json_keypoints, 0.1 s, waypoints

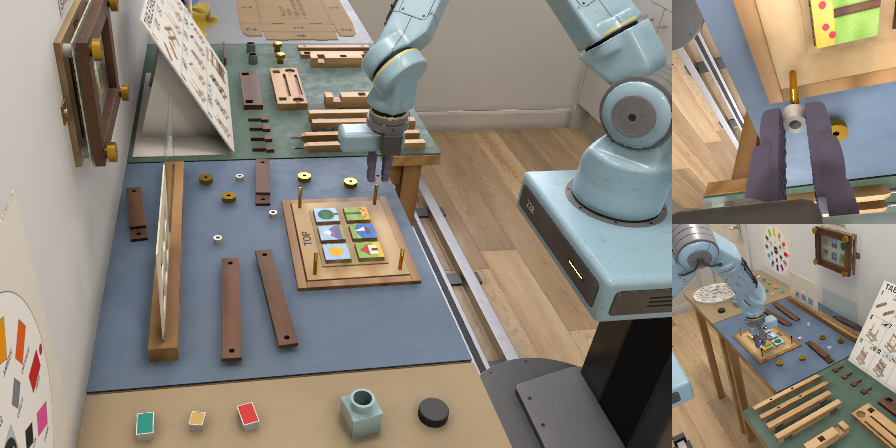R 452 -84 71, 0 -1 -100, 100 1 0, 13. Base. Camera 715 882 640, -16 -81 -56, -99 15 6
{"arm": {"points": [452.4, -82.6, 190.5, 436.1, -83.7, 70.5, 468.9, -83.5, 70.5]}, "base": [0.0, 0.0, 0.000]}

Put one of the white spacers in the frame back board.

{"arm": {"points": [454.1, -83.0, 184.1, 439.0, -83.8, 64.2, 468.1, -83.4, 64.1]}, "base": [0.1, 0.2, 0.000]}
